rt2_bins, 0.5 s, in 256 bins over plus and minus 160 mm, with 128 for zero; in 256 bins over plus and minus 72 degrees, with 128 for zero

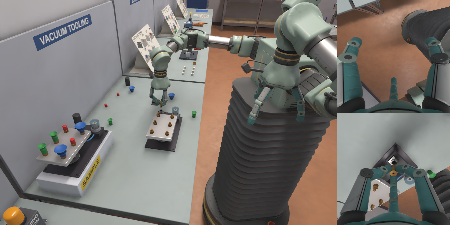R 559 -111 111, 0 0 -100, -100 3 0, 11, tips 0 -14 146, 12 7 146, -11 6 146. L 268 327 345, 0 0 -100, 0 -100 0, 142, tips 0 82 147, 71 -41 147, -71 -41 147. Base. Camera 611 817 700, -8 -81 -57, -100 10 1

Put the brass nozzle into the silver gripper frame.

0 127 129 113 127 128 144 255 128 128 128 128 128 128 128 128 128 128 128 128 128 128 128 0 128 128 128 128 128 128 128 128 128 128 128 128
